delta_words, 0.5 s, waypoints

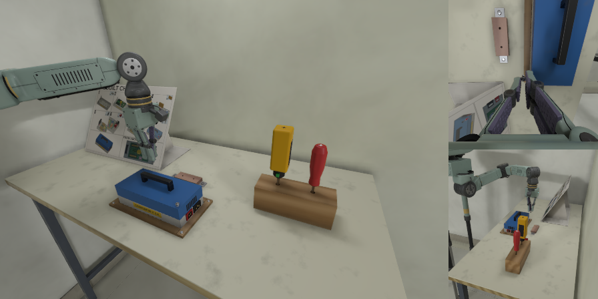R -232 269 549, 0 100 1, -45 1 -89, 8. Base. Camera 1182, -1 43 90, 100 3 0

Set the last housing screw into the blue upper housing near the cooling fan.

R left 33 down 6 near 14 tipaway 0 close 8 B500500500
